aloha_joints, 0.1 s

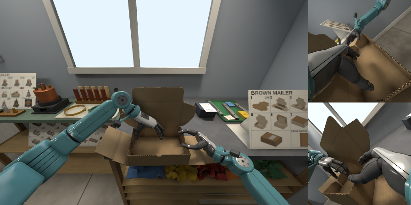R joints 24 32 -14 101 112 -37 10, 550 -133 877, -1 100 -4, 99 1 11, 55, tips 23 16 125, 21 86 126, 8 86 125. L joints 81 18 -53 81 84 -83 -35, 562 25 882, 0 -1 -100, -4 100 -1, 96, tips 16 11 123, 21 -106 124, 4 -104 126. Torso joints 180. Base. Head 0 29. Camera 215 0 1259, 88 0 -48, 0 -100 0
[1.420, 0.317, -0.919, 1.409, 1.469, -1.449, -0.612, 1.00, 0.016, 0.011, 0.123, 0.021, -0.106, 0.124, 0.004, -0.104, 0.126, 0.422, 0.567, -0.236, 1.757, 1.963, -0.647, 0.176, 0.57, 0.023, 0.016, 0.125, 0.021, 0.086, 0.126, 0.008, 0.086, 0.125, 0.180, 0.000, 0.000, 0.000, -0.001, 0.501]

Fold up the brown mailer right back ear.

[1.458, 0.373, -0.879, 1.445, 1.530, -1.508, -0.510, 1.00, 0.015, 0.012, 0.123, 0.021, -0.106, 0.124, 0.004, -0.106, 0.125, 0.419, 0.555, -0.240, 1.730, 1.967, -0.659, 0.162, 0.70, 0.015, 0.007, 0.125, 0.021, 0.087, 0.126, 0.004, 0.089, 0.125, 0.179, 0.000, 0.000, 0.000, -0.001, 0.501]
